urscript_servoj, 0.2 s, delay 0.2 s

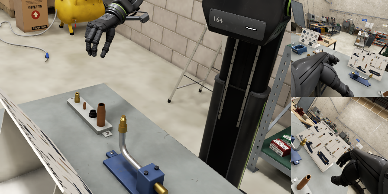R joints 40 61 -41 129 -153 66 -124, 531 -220 217, 39 6 -92, 92 7 39, 34, tips 13 16 105, 20 62 106, 5 62 105, -9 34 56, -18 33 50. L joints 59 117 -40 133 110 -39 72, 399 312 401, 32 -71 -63, -89 -45 6, 81, tips 13 10 103, 18 -89 104, 3 -89 105, -11 -90 102, -24 -88 86. Torso joints 825. Base. Camera 1141 381 570, -71 -50 -49, -61 79 9
servoj([0.6945, 1.0691, -0.7210, 2.2560, -2.6619, 1.1486, -2.1630]) # right
rq_move(148) # right
set_thumb([0.013, 0.016, 0.105]) # right
set_index([0.020, 0.062, 0.106]) # right
set_middle([0.005, 0.062, 0.105]) # right
set_ring([-0.009, 0.034, 0.056]) # right
set_little([-0.018, 0.033, 0.050]) # right
servoj([1.0324, 2.0378, -0.6947, 2.3300, 1.9182, -0.6794, 1.2649]) # left
rq_move(0) # left
set_thumb([0.013, 0.010, 0.103]) # left
set_index([0.018, -0.089, 0.104]) # left
set_middle([0.003, -0.089, 0.105]) # left
set_ring([-0.011, -0.090, 0.102]) # left
set_little([-0.024, -0.088, 0.086]) # left
set_torso([0.825])
set_base([0.000, 0.000, 0.0000])

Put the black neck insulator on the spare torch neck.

servoj([0.6956, 1.0653, -0.7339, 2.2583, -2.6855, 1.1416, -2.1865]) # right
set_ring([-0.009, 0.033, 0.055]) # right
set_base([0.000, 0.000, -0.0001])
